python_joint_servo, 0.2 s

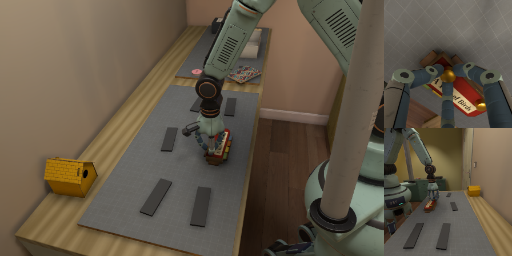R joints -37 32 119 -11 23 73, 323 259 54, 1 1 -100, 90 -44 0, 17, tips 0 -16 145, 14 9 146, -15 8 146. Torso joints 286. Base. Camera -254 610 690, 70 -35 -63, -48 -88 -5
arm.servo_j([-0.643, 0.550, 2.082, -0.190, 0.406, 1.268])
arm.gripper.move(0.017)
arm.move_thumb(0.000, -0.016, 0.145)
arm.move_index(0.014, 0.009, 0.146)
arm.move_middle(-0.015, 0.008, 0.146)
torso.move(0.286)
base.move(0.000, 0.000, 0.000)

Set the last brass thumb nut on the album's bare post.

arm.servo_j([-0.642, 0.550, 2.083, -0.187, 0.409, 1.723])
arm.gripper.move(0.002)
arm.move_thumb(0.000, -0.001, 0.138)
arm.move_index(-0.004, -0.002, 0.135)
arm.move_middle(0.003, -0.003, 0.135)
